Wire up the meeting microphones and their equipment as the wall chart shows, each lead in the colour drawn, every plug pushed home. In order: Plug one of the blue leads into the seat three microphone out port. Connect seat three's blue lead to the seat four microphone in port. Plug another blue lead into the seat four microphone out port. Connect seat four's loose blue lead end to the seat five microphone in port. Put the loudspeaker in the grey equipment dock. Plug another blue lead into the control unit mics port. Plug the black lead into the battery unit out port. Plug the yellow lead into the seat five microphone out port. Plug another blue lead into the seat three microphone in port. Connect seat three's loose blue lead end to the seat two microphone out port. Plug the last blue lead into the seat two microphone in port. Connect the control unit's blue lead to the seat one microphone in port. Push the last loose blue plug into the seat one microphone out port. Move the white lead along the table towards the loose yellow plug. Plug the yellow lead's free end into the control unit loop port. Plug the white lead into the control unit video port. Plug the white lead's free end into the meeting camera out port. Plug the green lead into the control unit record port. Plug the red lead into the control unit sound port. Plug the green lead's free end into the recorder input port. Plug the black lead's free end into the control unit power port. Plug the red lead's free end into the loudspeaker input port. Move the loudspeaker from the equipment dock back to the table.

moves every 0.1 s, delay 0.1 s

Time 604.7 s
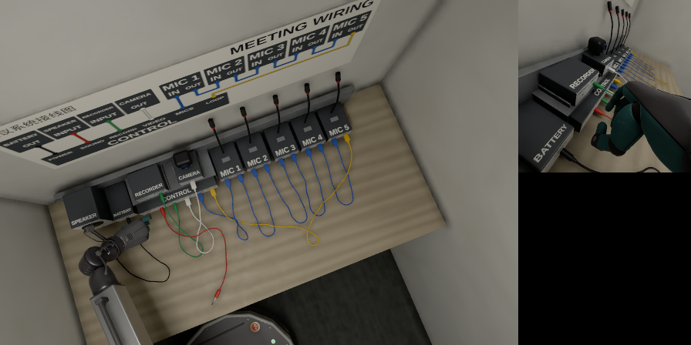C579 R390822260485594530587499549009t518528604i518567605m507536587r492531578l482532570e389771208

R467506460500493501500
R470516463500493501500
R473526467500493501500
R477533474500494501500
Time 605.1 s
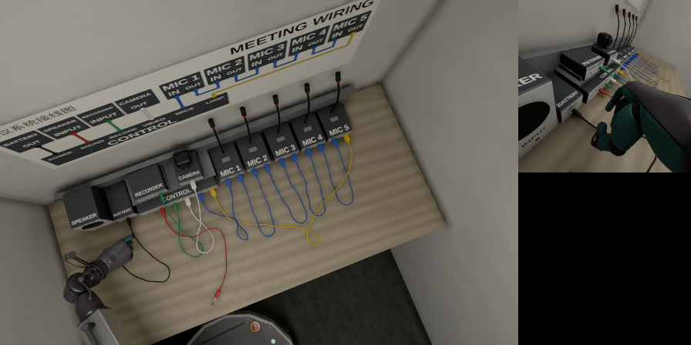C579 R377826244482594528582499557009t518528604i518567605m507536587r492531578l482532570e382776192

R482534478500495500500
R485531483499495500500
R488525486499496501500
R492519490500497501500
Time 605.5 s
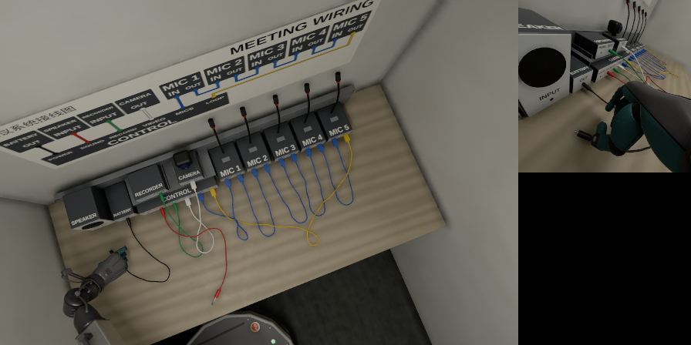C579 R370838235480594527578499562009t518528604i518567605m507536587r492531578l482532570e378785186

R495512493500498500500
R497507497
hold
hold
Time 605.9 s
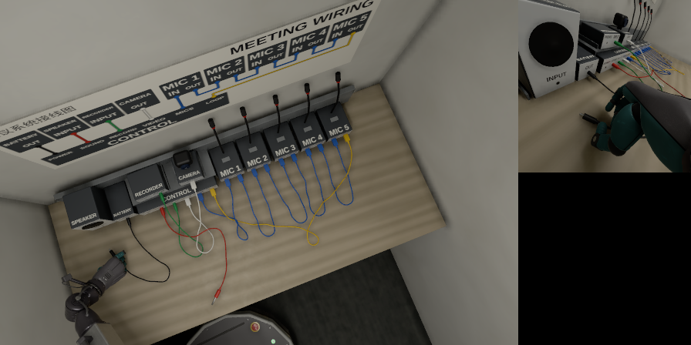C579 R367844232479594527576499565009t518528604i518567605m507536587r492531578l482532570e377790183

hold
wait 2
R501499501
hold
hold
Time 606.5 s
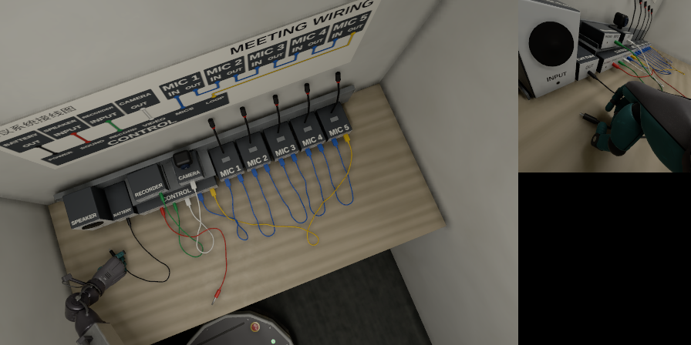C579 R367844232479594527576499565009t518528604i518567605m507536587r492531578l482532570e377790183

hold
R500501502
R499502503
R498503504
R497503505
R497502505
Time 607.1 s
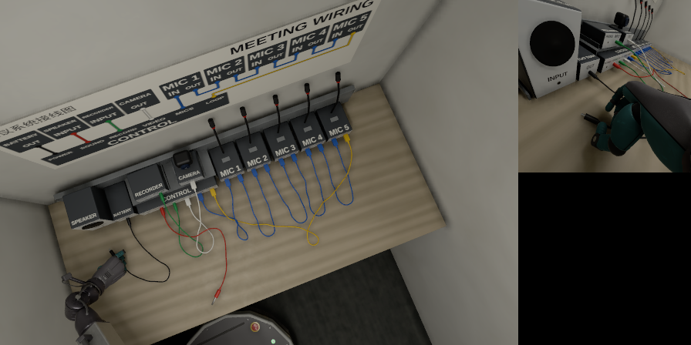C579 R367845233479594527576499565009t518528604i518567605m507536587r492531578l482532570e376790184

R498502504
R498503504
R498503505
R497503505
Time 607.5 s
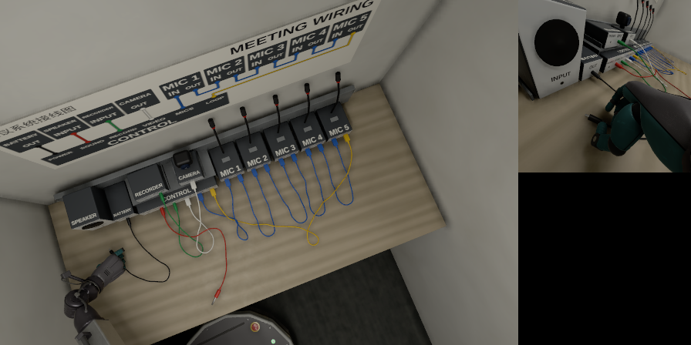C579 R365846235479594527576499565009t518528604i518567605m507536587r492531578l482532570e375792186

R497503504500499501500
R498503504
R499503504
R498504504
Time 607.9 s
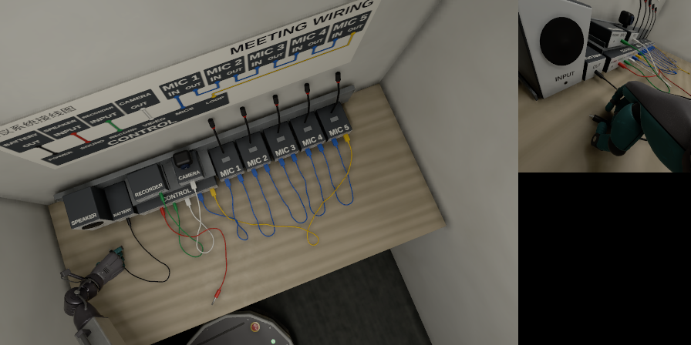C579 R364847236478594526576500565009t518528604i518567605m507536587r492531578l482532570e374793187

R498505503
R499505502
R500505501
R500505501
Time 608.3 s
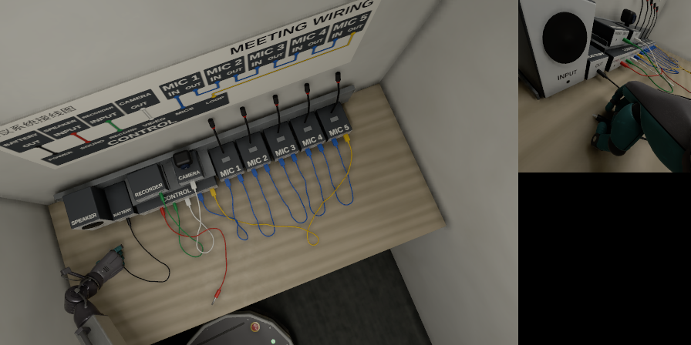C579 R363849237478594526576500565009t518528604i518567605m507536587r492531578l482532570e373795188

R500506501
R501505501
R501503501
R501502501
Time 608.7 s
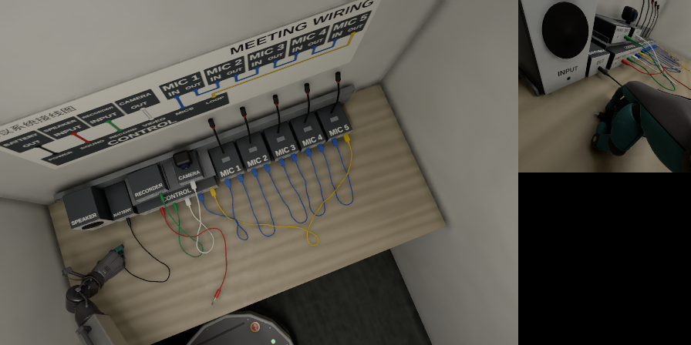C579 R363851237478594526576500565009t518528604i518567605m507536587r492531578l482532570e373796188

R500502501
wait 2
Rt500503500i500497500
Rt500505500i500496500
hold
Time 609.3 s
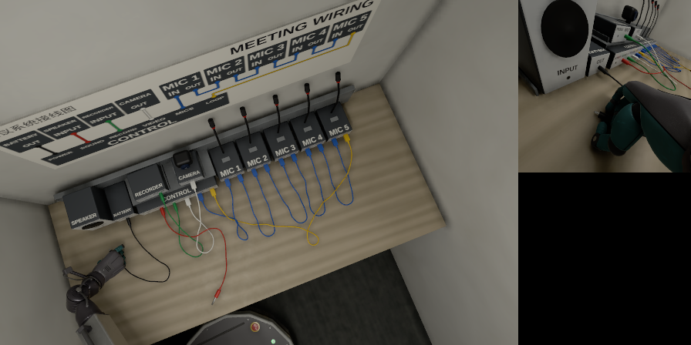C579 R363852237478594527576500565007t518529604i518566605m507536587r492531578l482532570e373797188

R501502501i501496500
Rt500502500i501496499
Ri501496499
Rt499502500i500496499
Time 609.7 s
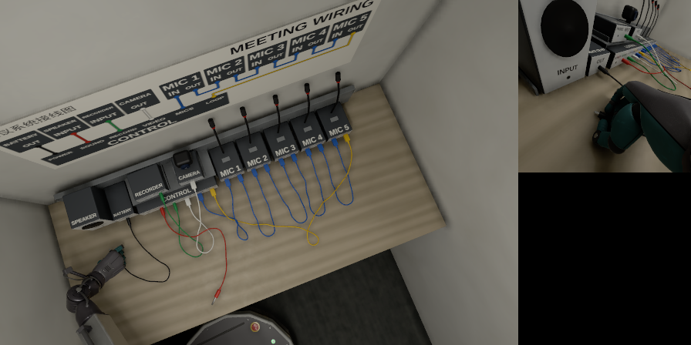C579 R363852237477594526576500565000t518533603i519561604m507536587r492531578l482532570e373797188

Rt499503501i500496500
Rt499504501i500496500
Rt499500500i500499500
Rt500507496i501493495m500500498r500500498l501500499
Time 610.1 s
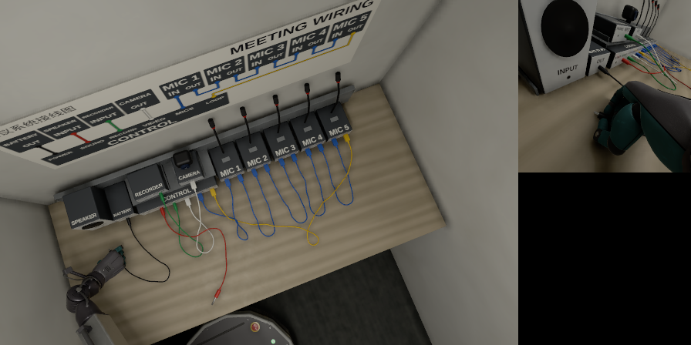C579 R363852237477594526576500565000t518535604i519558604m507536587r492531578l482532570e373797188

Rt501515491i503486490m500498496r500499496l501499496
Rt502520488i504482486m500498496l502499496
Ri504484488m500498496r500499496l502499496
Rt503521486i504483488m500498496r500499496l502500496
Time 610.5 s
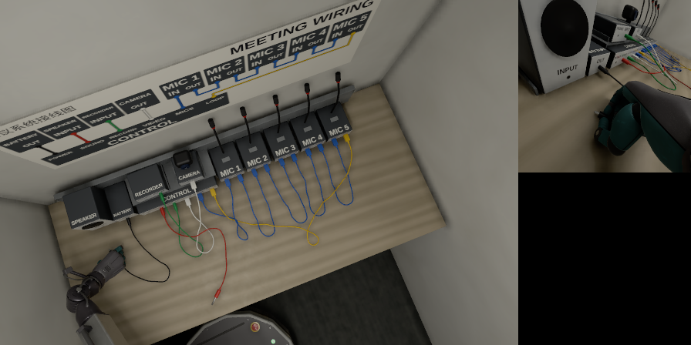C579 R363852237477594526576500565000t518536604i520556602m507534584r492530575l482532567e373797188

Rt503522485m500498496r500499496l501499496
Rm500499496r500499496l501499496
Rm500499496r500499496l500499496
Rm500499496r500499496
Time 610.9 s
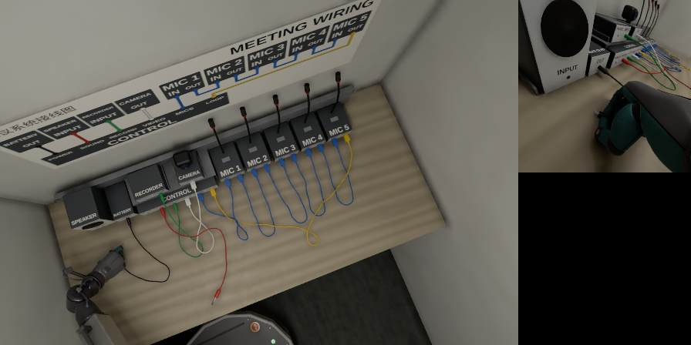C579 R363852237477594526576500565000t518537604i519556602m507532579r492529572l484531562e373797188

Rl501499503
Rm500499498
hold
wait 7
R501492501
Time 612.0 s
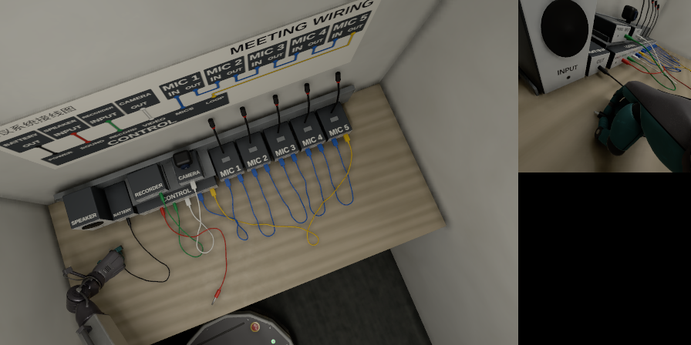C579 R363852237477594526576500565000t518537604i519556603m507531575r492528570l484529562e373797188

R503481502499501500500
R511472505499503500500
R521470508500505500500
R535476511500507500500
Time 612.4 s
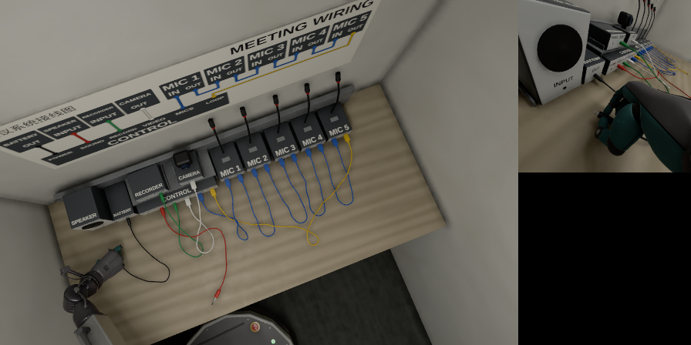C579 R367842239479594527578500563000t518537605i519556603m507531575r492528570l484529562e376788189

R545485514500508500500
R550493516500508500500
R551498517500508500500
R550503519500508499500
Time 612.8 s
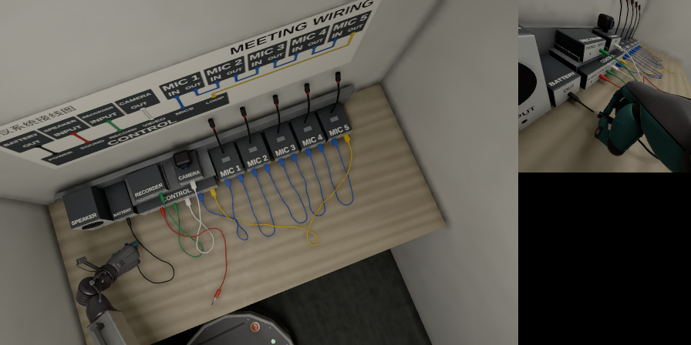C579 R387838245481594529585501553000t518537605i519556603m507531575r492528570l484529562e390784195

R546507521500508499500
R533514526500507500500
R520519530500507500500
R506518530500506499500
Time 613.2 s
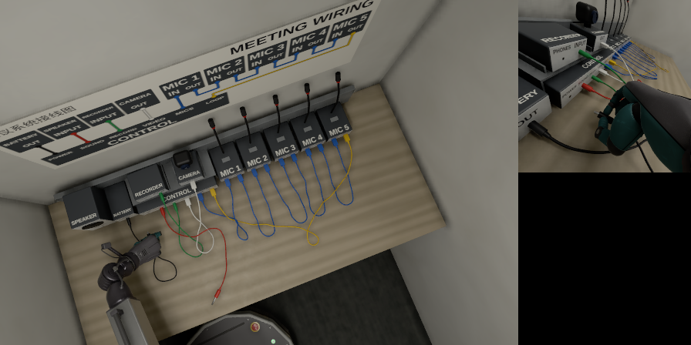C579 R401843255484594530590501544000t518537605i519556603m507531575r492528570l484529562e399789206

R498514526
R495509520500502500500
R496505514
R498501508
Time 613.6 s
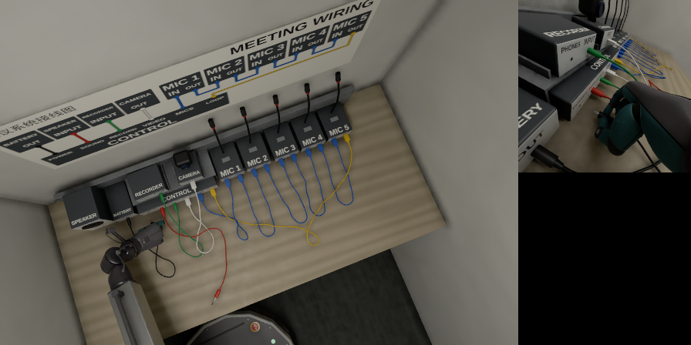C579 R400847264486594531591500541000t518537605i519556603m507531575r492528570l484529562e396793215

hold
hold
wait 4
R500501500
hold
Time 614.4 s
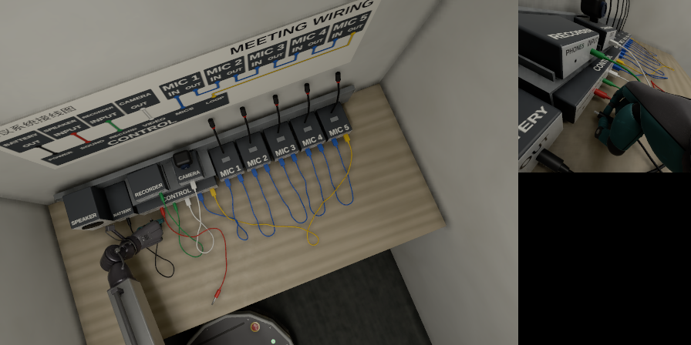C579 R400847265486594531591500541000t518537605i519556603m507531575r492528570l484529562e396793215

R500500500
hold
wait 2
R500500503
R499501505500499500500
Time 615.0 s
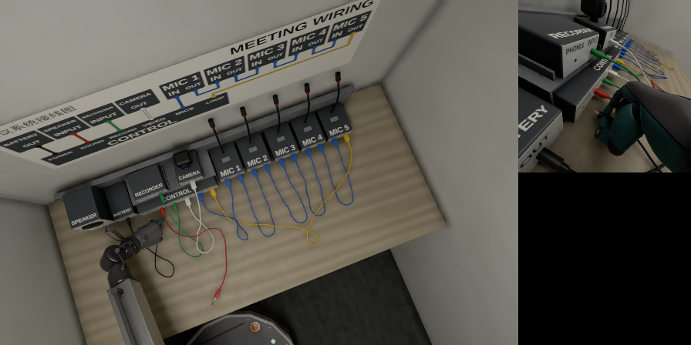C579 R399847265486594531591500541000t518537605i519556603m507531575r492528570l484529562e396793215

R498501506
R498500505
R498500505499500499500
R498500506
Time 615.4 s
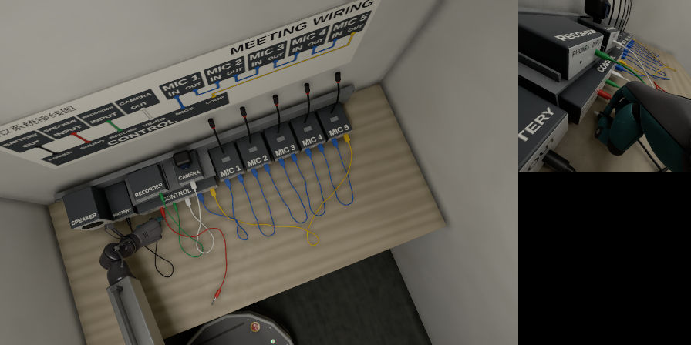C579 R398847267486594530591500542000t518537605i519556603m507531575r492528570l484529562e395793218

R498500506
R499500505
R499500504
R499500504
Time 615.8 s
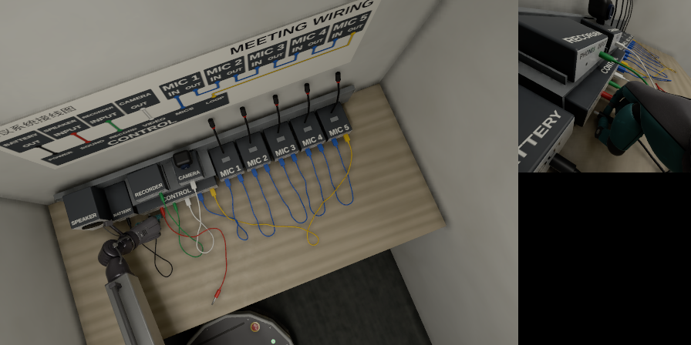C579 R398847269487595530591500542000t518537605i519556603m507531575r492528570l484529562e394793219

R500500504
R500500503
R499500503
R499500503
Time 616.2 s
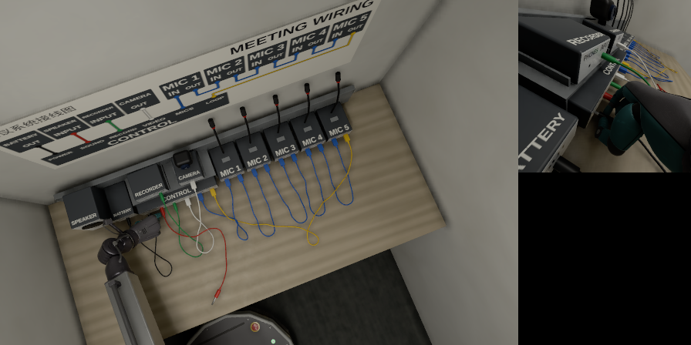C579 R397847270487595530591500542000t518537605i519556603m507531575r492528570l484529562e393793221

R499500504
R499500504
R499501506
R498501507
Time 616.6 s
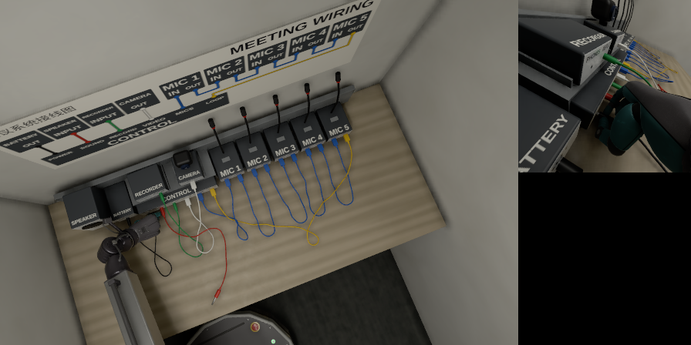C579 R397847271487594530591500541000t517537605i519556603m507531575r492528570l484529562e393793222

R498501508
R498501508
R498501509
R497501510
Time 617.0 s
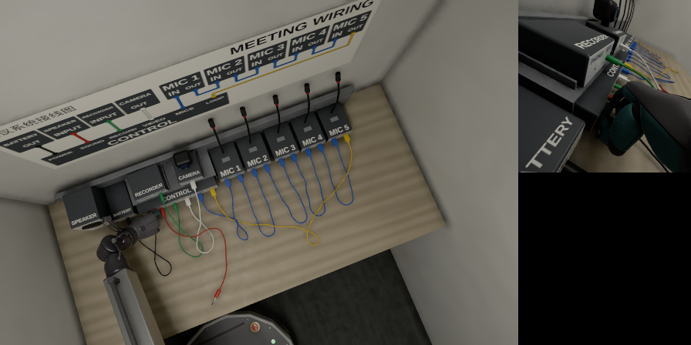C579 R396847272487594530591500541000t516537604i519556603m507531575r492528570l484529562e392794223

R500501501
hold
R501502501
hold
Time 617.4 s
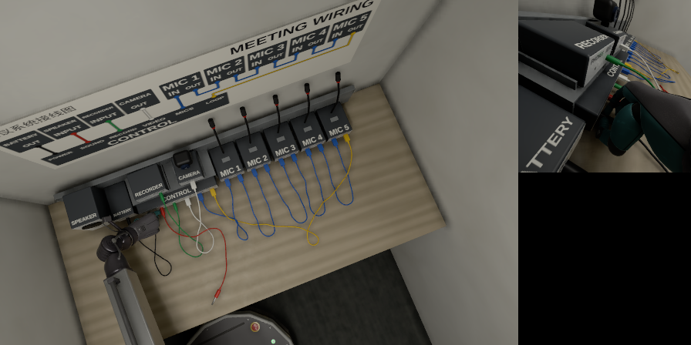C579 R396847272487594530591500541000t517537604i519556603m507531575r492528570l484529562e392794223

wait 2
Rt503515490i503487492r500500498l500500502
Rt501505498i501496498r500500499l500500501
Rt500499500i500501500r499500500l501500500
Rr499500500l501500500
R501502501t501499499i500501500r500500499
Ri500501500r500500499
R501501501t500496501i499503501
Rt500493500i498509502m500501503r500501502l500501503
Rt500490500i498512502m500502506r500501503l500501504
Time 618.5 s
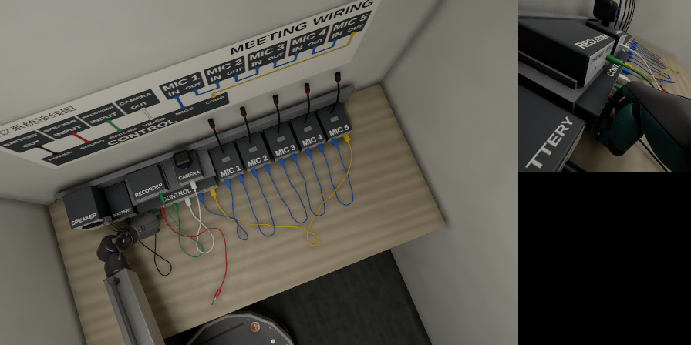C579 R396848272487594530591500542000t517535605i519558603m507531575r492528570l484529562e392794223

Rt501493500i499508501l499503507
Rt501499499i500503500m499504507r499501503
Ri500499500m499503507r499501503
Rm499503505
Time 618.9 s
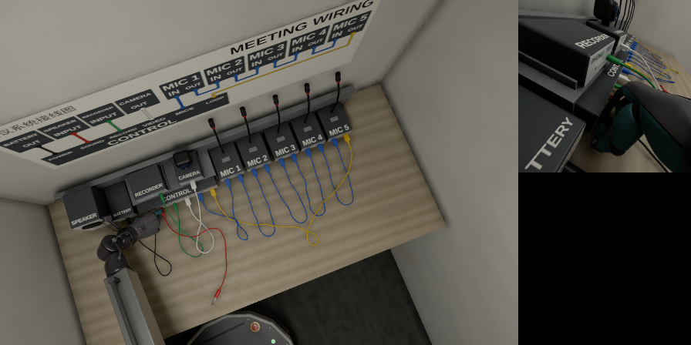C579 R396848272487594530591500542010t517526605i518569605m507533581r492530574l482531567e393794223

Rr500501502l500501502
Rm500501501l500501502
Rl500501502
R501499500
R502493498
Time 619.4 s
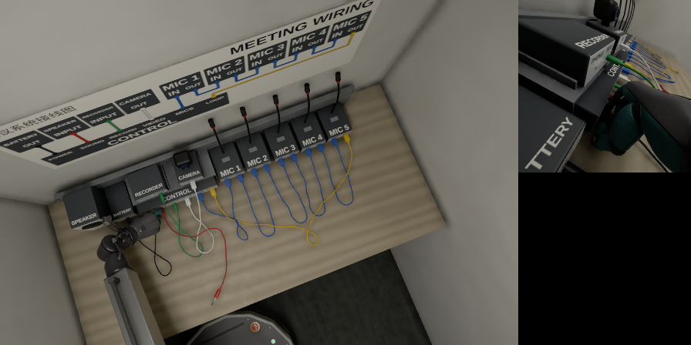C579 R396848272487594530591500542009t518528604i518568605m506536586r491531578l482532570e393793223

R502486496m500500501
R503482494
R503483495
R502489497
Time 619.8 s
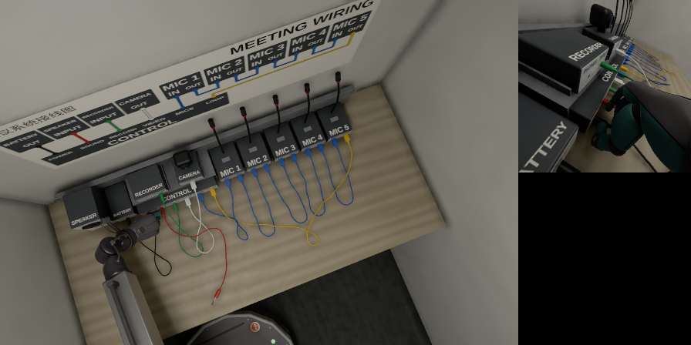C579 R397842270487594530591500542009t518528604i518568605m506536587r491531578l482532570e393789221

hold
hold
R501499500
R505489496
R509478492500499500500
